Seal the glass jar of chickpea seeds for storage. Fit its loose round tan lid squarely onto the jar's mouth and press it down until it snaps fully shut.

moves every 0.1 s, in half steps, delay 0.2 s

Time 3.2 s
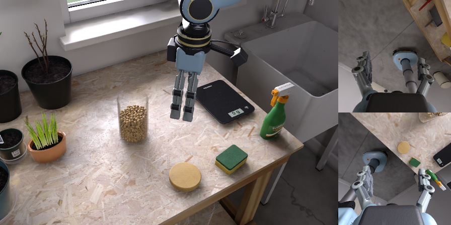C544 R516621389500600500520500598104e587528388 L428659236500600500520500598104e502629221

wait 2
R502504504
R502514512500500502500
R504524522500498504500
R506534532500498506500
R506544538500498508500 L502498500
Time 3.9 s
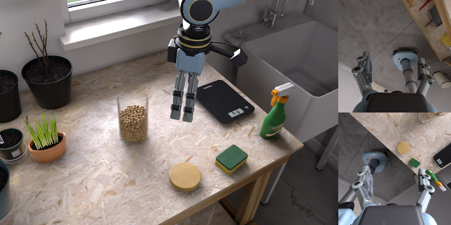C544 R516623390500600500520500598104e587529389 L428660236500600500520500598104e502629221

R508556540502498508500 L502498500
R508568542502498510500
R510578544502500512500
R512586544502500512500
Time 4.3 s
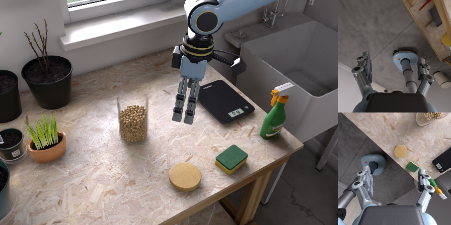C544 R517633398494600500518501598104e592540398 L428659237500600500520500598104e502629221

R514594540504500512500
R516602534504502514500
R516606526504504514500
R518608520504506514500e548634508
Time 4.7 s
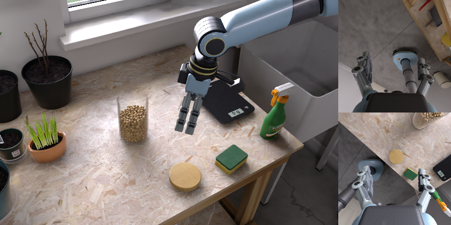C544 R519651407485599501518502598104e600561406 L428659237500600500520500598104e502629221

R518606512506506512500e548628496
R518604502506508512500e548630486
R518600496506508512500
R518592490504508510500
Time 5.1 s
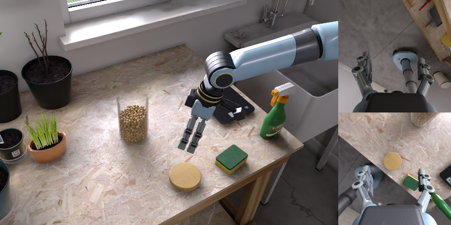C544 R523675410475597504522502597104e612594408 L428660237500600500520500598104e502629221

R516584486504506508500
R516572482504506506500
R514560482504506506500
R512548484504506506500
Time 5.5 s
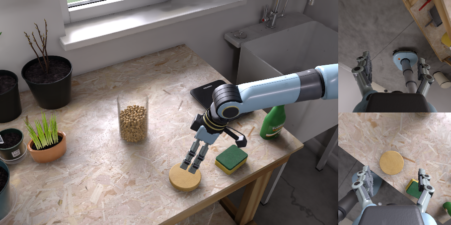C544 R525691408470595507526501597104e618611403 L428659237500600500520500598104e502629221

R508536486
R506522490502504502500
hold
R502502498
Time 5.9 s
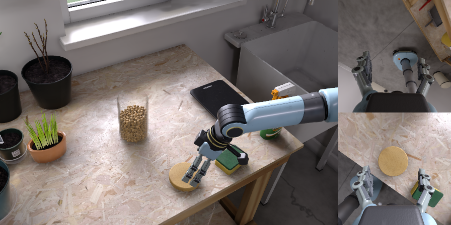C544 R527700405467594510529500596104e622622396 L428659236500600500520500598104e502629221

R500500500
hold
hold
R488516502
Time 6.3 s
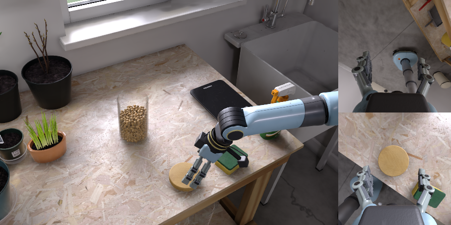C544 R528701405467594511530500595104e623624395 L428659237500600500520500598104e502629221

R476534504
R472550502
R478554502
R488546502
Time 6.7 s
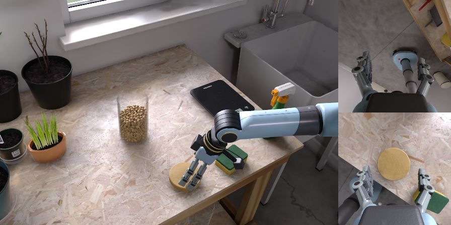C544 R524707406467594510530500595104e620635389 L428659237500600500520500598104e502629221

R494530500
R498512500
R500504500500500500500
hold
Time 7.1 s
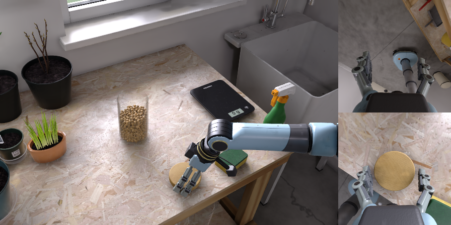C544 R522714406467594510530500595104e617643383 L428659237500600500520500598104e502629221

hold
hold
R500498498500500500466
hold
hold
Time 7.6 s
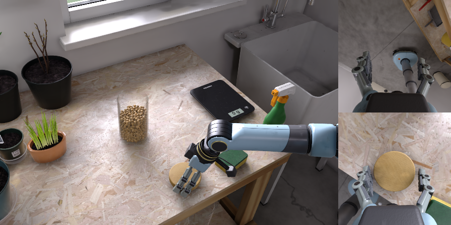C544 R522714406467594510530500595103e617643383 L428659237500600500520500598104e502629221

hold
hold
hold
hold
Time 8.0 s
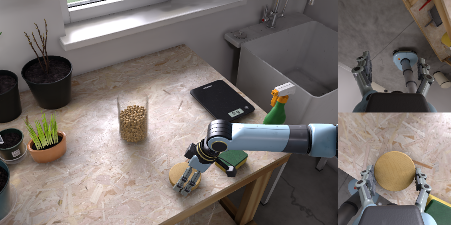C544 R522714406467594510530500595092e617643383 L428659237500600500520500598104e502629221

hold
R496478506
R490456512
R480430520500502500500
R474418526500506500500
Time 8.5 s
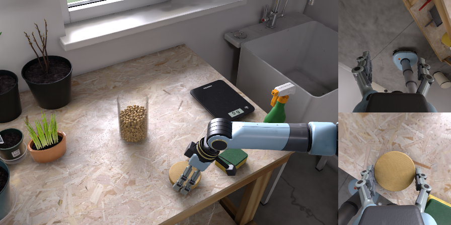C544 R521710407467594510530500595092e617640386 L428659237500600500520500598104e502629221

R466408536500508500500
R460408540500508500500
R454410546500510500500
R452414550500510500500
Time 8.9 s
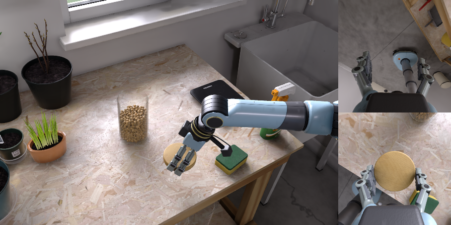C544 R516695412468594512534500594092e614634392 L428659237500600500520500598104e502629221

R448420556500512500500
R444426560502512500500
R438440566502512502500
R432452570502510502500
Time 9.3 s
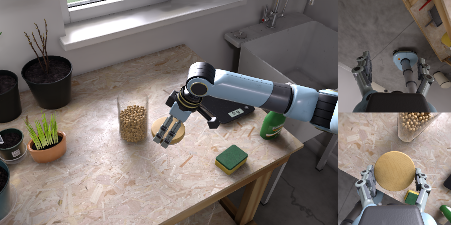C544 R506678423469594513541501591092e603631395 L428659237500600500520500598104e502629221

R428466574502510500500
R426476576504510500500
R430488572504512500500
R438496566504510500500
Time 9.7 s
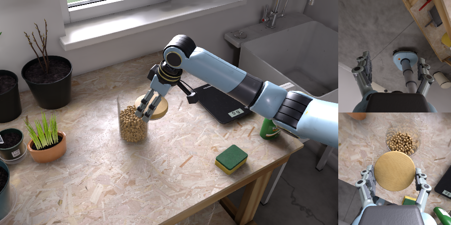C544 R492668438470594514547501588092e581632392 L428659237500600500520500598104e502629221

R450502552504508500500
R464502538
R480502522504504500500
hold
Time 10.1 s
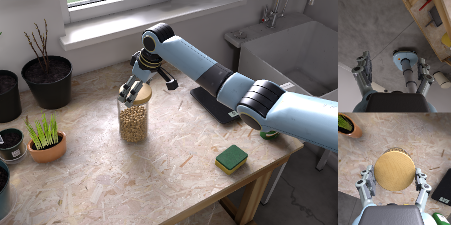C544 R480668450471594516552501585092e558623389 L428660237500600500520500598104e502629221

hold
hold
hold
R502508498
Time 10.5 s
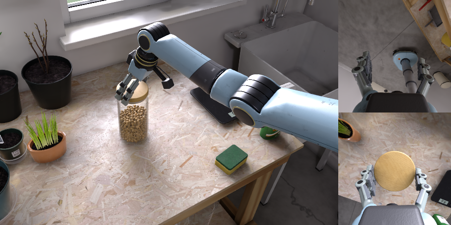C544 R478668452471594518553500585092e554619388 L428659237500600500520500598104e502629221

R502514498
R502520498
R500516500
R500516500
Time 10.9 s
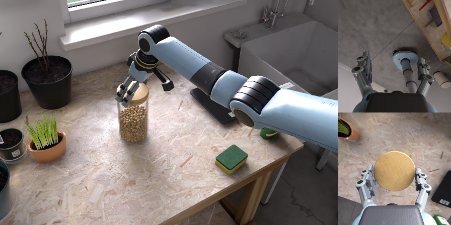C544 R478670452471594518553500585092e554620387 L428660237500600500520500598104e502629221

R500514498
R500512498
R502512498
R502514500
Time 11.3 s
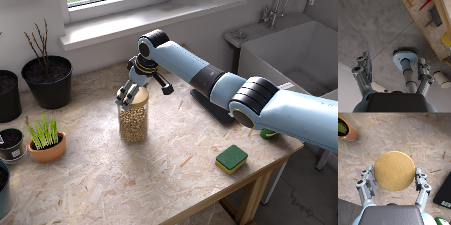C544 R478674452471594518553500585092e553620387 L428659237500600500520500598104e502629221

R502516500
R502520500
R502522500
hold
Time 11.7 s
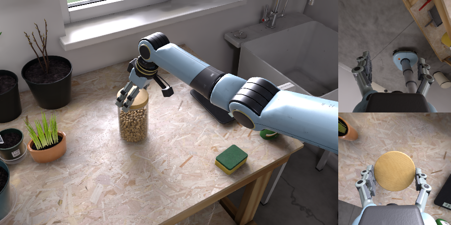C544 R478675452471594519553500585092e553620387 L428659236500600500520500598104e502629221

hold
R502514500
R502508500498500498512
R502506500
hold
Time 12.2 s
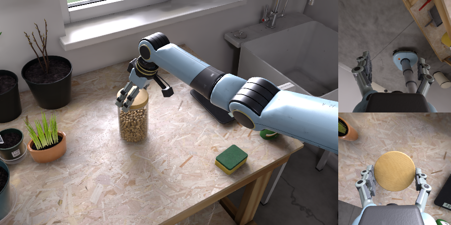C544 R478675452471594518553500585092e553620387 L428660236500600500520500598104e502629221

hold
R502494498
R502482498
R502468500
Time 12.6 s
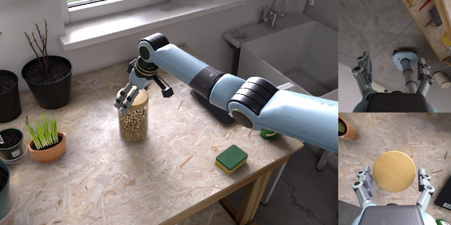C544 R478675452471594518553500585104e553620387 L428659237500600500520500598104e502629221

R508444496
R514428492
R522420486
R526424482
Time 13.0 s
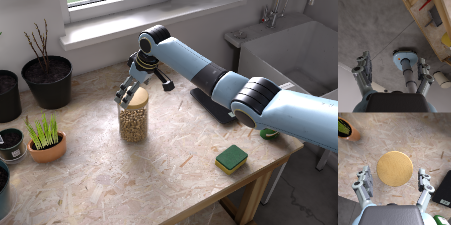C544 R480666451471594518553500585104e556621388 L428660237500600500520500598104e502629221

R528434482
R524446484
R516466490
hold
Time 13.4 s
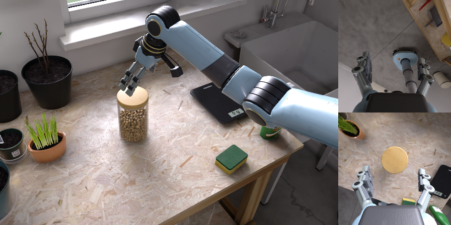C544 R485652447471594519553500585104e563622392 L428659237500600500520500598104e502629221

hold
hold
hold
hold
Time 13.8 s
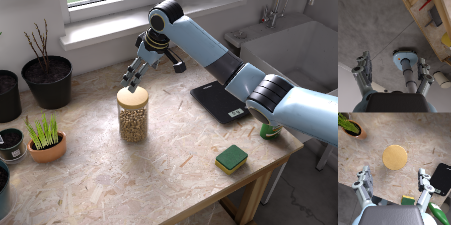C544 R485650447471594518553500585104e564622392 L428659237500600500520500598104e502629221

hold
hold
hold
hold
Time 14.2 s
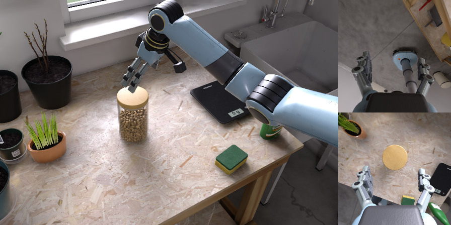C544 R485650447471594518553500585104e564622392 L428659237500600500520500598104e502629221

hold
hold
hold
hold
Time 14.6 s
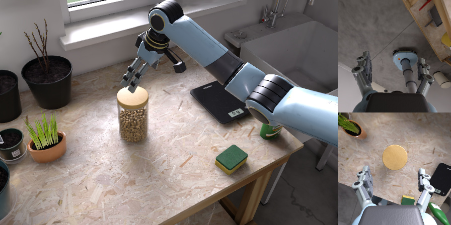C544 R485650447471594518553500585104e564622392 L428659237500600500520500598104e502629221

done
